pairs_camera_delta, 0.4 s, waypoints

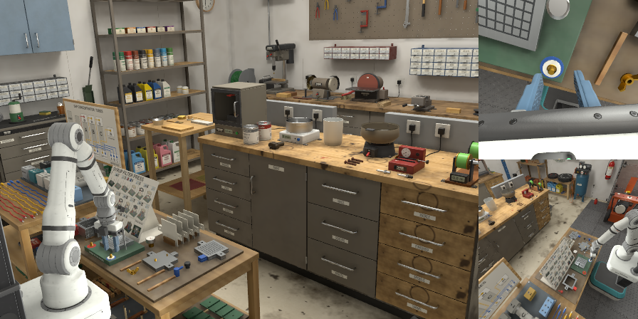R -541 374 1845, 4 95 29, 93 7 -37, 42. Base. Camera 954, -5 -96 -29

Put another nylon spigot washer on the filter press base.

position x=+70 y=-47 z=-3 rotation rx=+0.6 ry=-9.5 rz=-1.6 | base forward=+0 left=+0 turn_left=+0.0
